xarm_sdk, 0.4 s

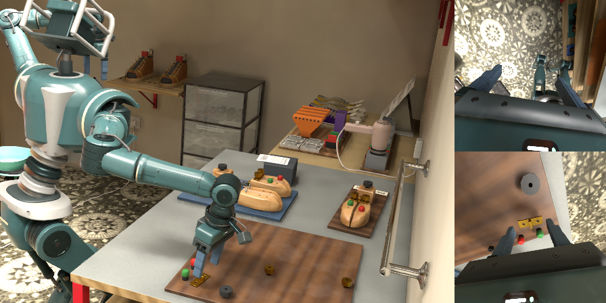R 16 -685 59, -5 17 -98, -97 -26 1, 64. L 301 288 316, 0 0 -100, 0 -100 0, 110. Base. Camera -756 -1481 728, 68 66 -32, 72 -69 7
right.set_servo_cartesian([15.6, -684.8, 58.9, 179.5, 10.2, -75.2])
right.set_gripper_position(492)
left.set_servo_cartesian([300.8, 288.5, 316.2, 180.0, 0.0, 0.0])
left.set_gripper_position(850)
base.move(0.0, 0.0, 0.0)

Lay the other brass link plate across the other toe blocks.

right.set_servo_cartesian([17.4, -685.4, 40.9, 179.4, 10.2, -75.2])
right.set_gripper_position(183)
